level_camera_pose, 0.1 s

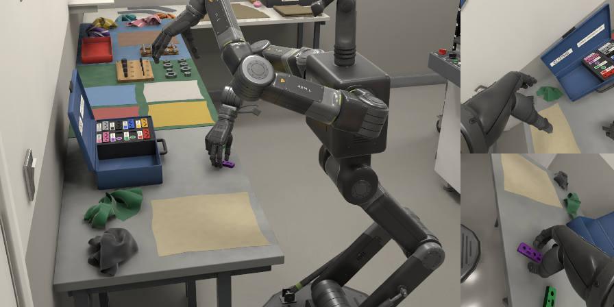R -35 943 1879, 0 100 -1, -48 -1 -88, 40, tips 15 19 124, 23 74 126, 6 74 125, -10 40 66, -21 39 60. L -161 525 1728, 0 100 0, 98 0 20, 96, tips 15 12 123, 21 -106 124, 4 -106 125, -13 -107 122, -28 -104 102. Base. Camera 1808, 0 44 90, 100 1 0
R491736720500600499452499412040t500500500i500500500m500500500r500500500l500500500 L460631682500600500598500520096t500500500i500500500m500500500r500500500l500500500 B500500500

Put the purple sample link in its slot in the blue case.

R491736720500600500452500412033t500505500i500495500m500496500r500500501
